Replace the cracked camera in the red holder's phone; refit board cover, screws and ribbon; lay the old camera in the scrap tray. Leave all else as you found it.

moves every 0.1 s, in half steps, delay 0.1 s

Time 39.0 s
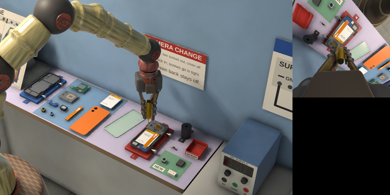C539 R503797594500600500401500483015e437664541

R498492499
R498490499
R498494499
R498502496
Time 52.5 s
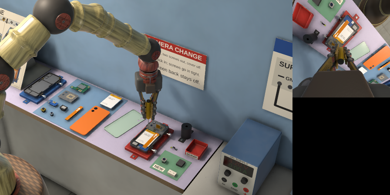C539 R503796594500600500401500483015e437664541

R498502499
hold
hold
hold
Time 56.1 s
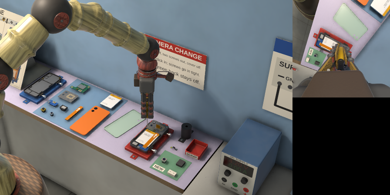C539 R502796595501600500525500597015e436663541

R500496500500618500500
R501496498502618501500
R501496498502620501500
R501498498500620500500
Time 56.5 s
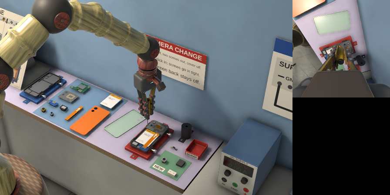C539 R503796595501600500595499532015e436663541

R501498498500620500500
R501496498500620500500
R501496498500620500500
R499496497500620500500
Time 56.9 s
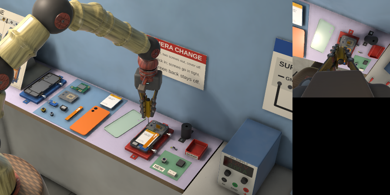C539 R503796595501600500585499447015e436664541

R499498497502620501500
R501496496502620501500
R499496494500620500500
R498496496500620500500
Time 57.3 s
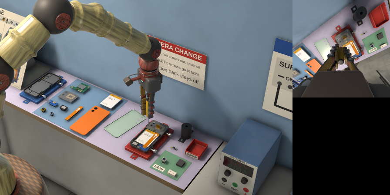C539 R503796595501600500513500401015e437664541

R497496498500620500500
R497496498500620500500
R497496498500620500500
R495498497502620501500
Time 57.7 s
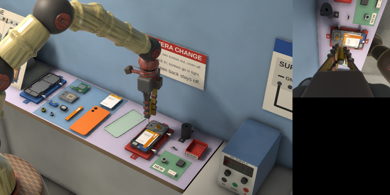C539 R503796595500600500432500427015e437664541

R496498495502620501500
R498498496500612500500
R497500498500572500500
R497504501
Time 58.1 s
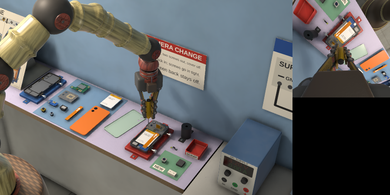C539 R503796594500600500402500481015e437664541

R498504499
hold
hold
hold
R498492499
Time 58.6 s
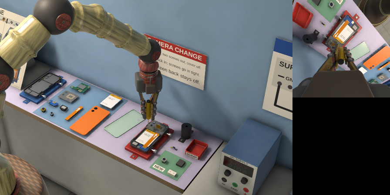C539 R503797594500600500402500482015e437664541

R498490499
R498494499
R498500499500502500500
R498502499
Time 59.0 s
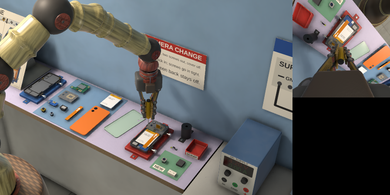C539 R503797594500600500401500483015e437664541

hold
hold
hold
R498492499
R498490499
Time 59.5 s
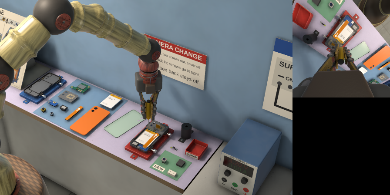C539 R503797594500600500401500483015e437664541

R498494499
R498502499
hold
hold
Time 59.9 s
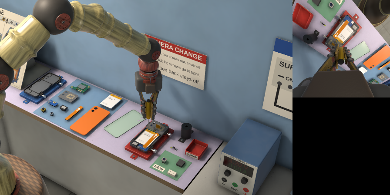C539 R503797594500600500401500483015e437664541

Re509492511
hold
hold
hold
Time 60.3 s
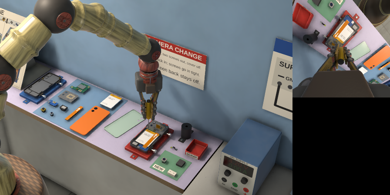C539 R503797594500600500401500483015e437663541

R498496499501452498500
R500498500501404498500
R500498500500386500500
R500498500500384500500
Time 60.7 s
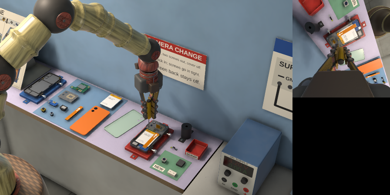C539 R503797595501600500425501434015e437663542

R498496499500384500500
R498496499500384500500
R497496501500384500500
R497498501500384500500
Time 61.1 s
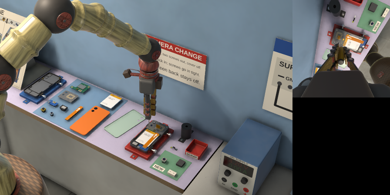C539 R503797595501600500511500401015e437664542

R497498501500384500500
R497496501500384500500
R497496501500382500500
R496496499500382500500
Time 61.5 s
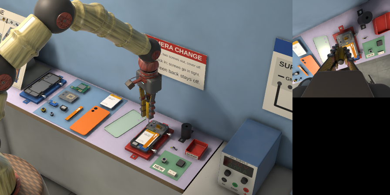C539 R503797595501600500576500435015e437664542

R496496499498384499500
R497496498498384499500
R497496498500384500500
R497498498500384500500
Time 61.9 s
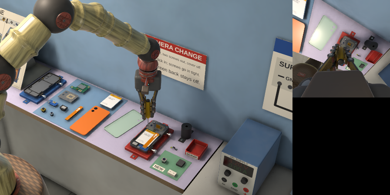C539 R503797595501600500599499514015e437663542

R497496498498384499500
R497496498498382499500
R498496496500382500500
R498496496500384500500
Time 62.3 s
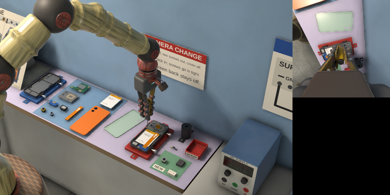C539 R502797595500600500544500590015e437663542

R498496496500384500500
R498496496501388498500
R499496497501416498500
R499496497500448500500
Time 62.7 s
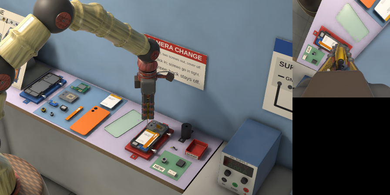C539 R502797595501600500477500597015e437663541

R499492497500474500500
R498488499501500498500
R498488499501548498500
R497492501500592500500
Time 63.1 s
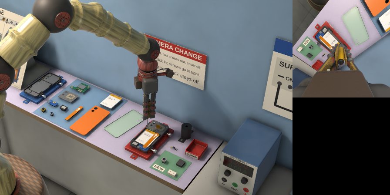C539 R502796595501600501484499599015e436662541

R499498502499614502500
R499498502500620500500
R500498500500620500500
R500496500500620500500
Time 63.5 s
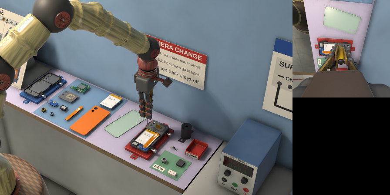C539 R502796595501600500564499577015e436663541

R501496498500620500500
R501496498500620500500
R501496498500620500500
R501496498500620500500
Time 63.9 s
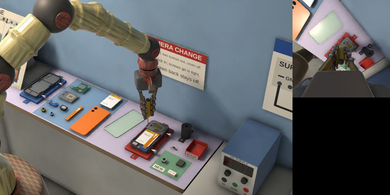C539 R503796595501600500600499500015e437663542

R501496498500620500500
R499496497501620498500
R499496497501620498500
R499496497502620501500
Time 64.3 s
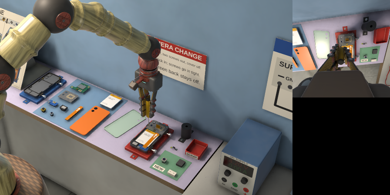C539 R503796595501600500563499423015e437663541

R499496497502620501500
R499498497500620500500
R498498496500620500500
R498496496500620500500
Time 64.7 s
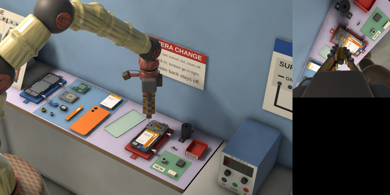C539 R503796595500600500470500405015e437664541

R498496496500620500500
R497496498500620500500
R495496497500620500500
R495496497501612498500
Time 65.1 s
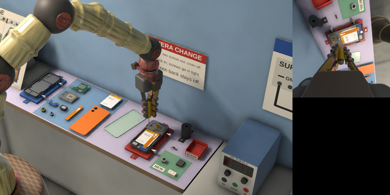C539 R503796594500600500407500462015e437663541

R497500498501570498500
R498504499500526500500
R498504499
hold
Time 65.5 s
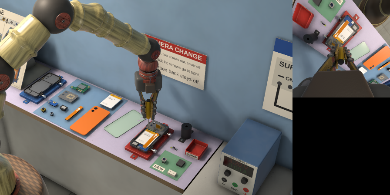C539 R503797594500600500402500483015e437664541

hold
R498496499
R498496499500494500500
R500498500500454500500
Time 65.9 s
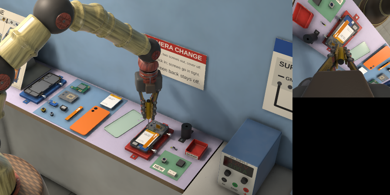C539 R503797594500600500402500481015e437664541

R500498500500410500500
R500498500500388500500
R500496500502384501500
R500496500502384501500
